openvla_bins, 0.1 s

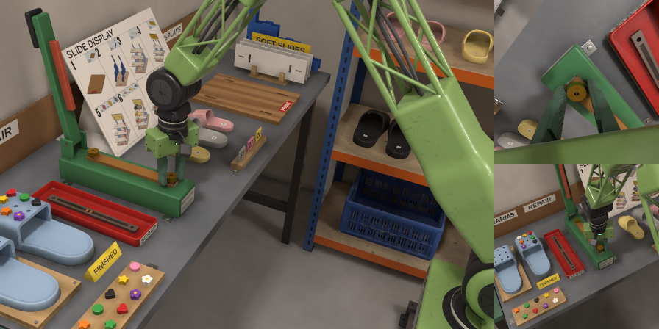R -175 36 1322, -10 84 54, -76 28 -58, 34. Camera 834, 10 -84 -54

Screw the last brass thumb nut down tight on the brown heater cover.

128 128 128 132 102 110 84
